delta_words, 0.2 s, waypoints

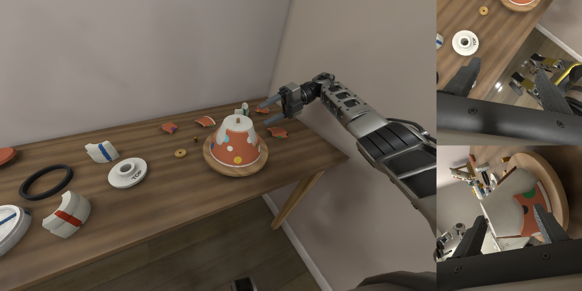R 167 294 463, -89 42 -20, 41 91 7, 68. L -255 28 91, 38 85 38, 71 0 -71, 79. Base. Head -10 44. Camera 433, 0 69 72, 100 0 0

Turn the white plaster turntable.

R left 12 down 20 away 6 cw 2 tipleft 4 L right 0 B500500500 E500500
